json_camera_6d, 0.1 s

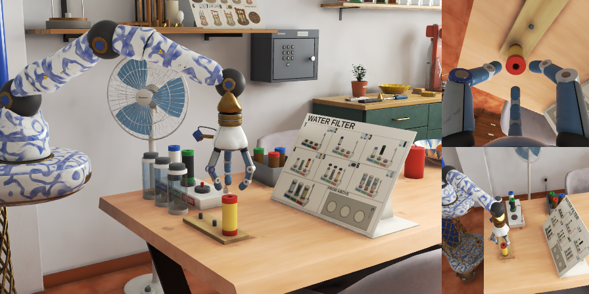R 22 91 1394, 0 98 20, 82 -11 56, 50, tips 0 -33 146, 29 16 147, -28 16 147. Base. Camera 519, 0 -98 -20
{"arm": {"position": [0.022, 0.091, 1.394], "rotation": [-0.572, -0.164, 0.804, 0.820, -0.111, 0.561], "gripper": 0.050, "thumb": [0.000, -0.033, 0.146], "index": [0.029, 0.016, 0.147], "middle": [-0.028, 0.016, 0.147]}, "base": [0.000, 0.000, 0.000]}

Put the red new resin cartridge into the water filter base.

{"arm": {"position": [0.023, 0.101, 1.397], "rotation": [-0.572, -0.159, 0.805, 0.820, -0.118, 0.560], "gripper": 0.049, "thumb": [0.000, -0.033, 0.146], "index": [0.028, 0.016, 0.147], "middle": [-0.028, 0.016, 0.147]}, "base": [0.000, 0.000, 0.000]}
